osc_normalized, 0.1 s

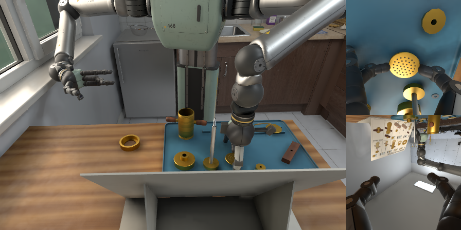R 479 -250 166, 34 94 0, -94 34 0, 86, tips 0 -53 145, 23 102 129, 0 51 146, -23 102 129. L 516 285 13, -1 -2 -100, 98 20 -2, 46, tips 0 34 130, 23 -88 140, 0 -29 132, -23 -84 142. Base. Camera 1038 292 505, -78 -31 -55, -35 94 -3

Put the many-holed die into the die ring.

[0.000, 0.000, 0.000, 0.000, 0.000, 0.000, -0.37, 0.000, 0.000, 0.000, 0.000, 0.000, 0.000, 0.000, 0.000, 0.000, 0.000, 0.000, 0.000, 0.001, 0.001, 0.026, 0.000, 0.000, 0.000, 0.51, 0.000, 0.000, 0.000, 0.000, 0.000, 0.000, 0.000, 0.000, 0.000, 0.000, 0.000, 0.000, 0.000, 0.000, 0.000]
